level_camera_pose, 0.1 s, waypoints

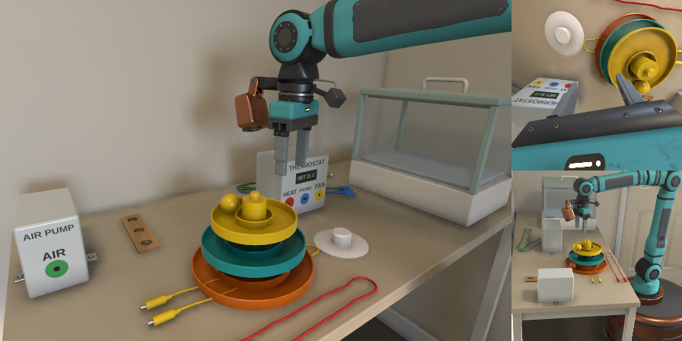R 73 170 573, -1 100 0, -57 -1 -82, 68. Camera 349, 1 31 95, 100 -3 0
R518543393499600500443499418068

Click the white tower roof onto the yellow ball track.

R536553395500600500444500417068
